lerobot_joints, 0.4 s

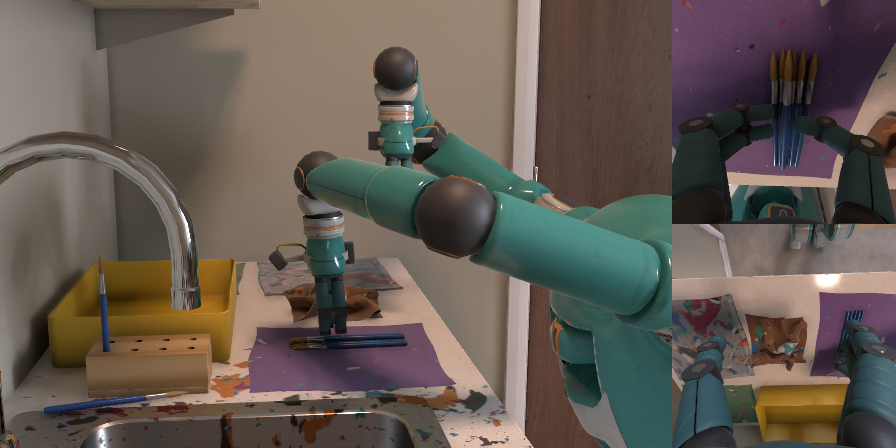R joints 142 80 -63 110 128 -115 -17, 386 -209 176, -1 0 -100, 0 100 0, 126, tips 0 -75 146, 12 74 147, -12 74 147. L joints 139 37 -85 77 -65 92 -22, 517 -25 26, -6 0 -100, -2 -100 0, 19, tips 0 18 129, 12 -18 131, -12 -17 131. Torso joints 332. Base. Camera 637 1159 412, -11 -98 -18, -99 11 -1
{"right_j1.pos": 142.2, "right_j2.pos": 80.3, "right_j3.pos": -62.5, "right_j4.pos": 110.0, "right_j5.pos": 128.0, "right_j6.pos": -114.7, "right_j7.pos": -17.1, "right_grip.pos": 100, "right_thumb_x.pos": 0.0, "right_thumb_y.pos": -74.9, "right_thumb_z.pos": 145.6, "right_index_x.pos": 11.5, "right_index_y.pos": 73.6, "right_index_z.pos": 146.7, "right_middle_x.pos": -11.5, "right_middle_y.pos": 73.6, "right_middle_z.pos": 146.7, "left_j1.pos": 139.3, "left_j2.pos": 37.5, "left_j3.pos": -85.4, "left_j4.pos": 77.1, "left_j5.pos": -65.4, "left_j6.pos": 92.4, "left_j7.pos": -22.1, "left_grip.pos": 15, "left_thumb_x.pos": 0.0, "left_thumb_y.pos": 18.3, "left_thumb_z.pos": 129.3, "left_index_x.pos": 11.5, "left_index_y.pos": -17.7, "left_index_z.pos": 130.8, "left_middle_x.pos": -11.5, "left_middle_y.pos": -17.4, "left_middle_z.pos": 130.6, "t1.pos": 332.1, "forward.pos": 0.0, "left.pos": 0.0, "turn_left.pos": 0.0}

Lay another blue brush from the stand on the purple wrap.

{"right_j1.pos": 142.2, "right_j2.pos": 80.3, "right_j3.pos": -62.5, "right_j4.pos": 110.0, "right_j5.pos": 128.0, "right_j6.pos": -114.7, "right_j7.pos": -17.1, "right_grip.pos": 100, "right_thumb_x.pos": 0.0, "right_thumb_y.pos": -74.9, "right_thumb_z.pos": 145.6, "right_index_x.pos": 11.5, "right_index_y.pos": 73.6, "right_index_z.pos": 146.8, "right_middle_x.pos": -11.5, "right_middle_y.pos": 73.6, "right_middle_z.pos": 146.8, "left_j1.pos": 140.3, "left_j2.pos": 37.4, "left_j3.pos": -84.7, "left_j4.pos": 75.6, "left_j5.pos": -64.7, "left_j6.pos": 94.1, "left_j7.pos": -22.8, "left_grip.pos": 15, "left_thumb_x.pos": 0.0, "left_thumb_y.pos": 18.3, "left_thumb_z.pos": 129.2, "left_index_x.pos": 11.5, "left_index_y.pos": -17.8, "left_index_z.pos": 130.8, "left_middle_x.pos": -11.5, "left_middle_y.pos": -17.5, "left_middle_z.pos": 130.5, "t1.pos": 332.1, "forward.pos": -0.1, "left.pos": 0.2, "turn_left.pos": 0.0}
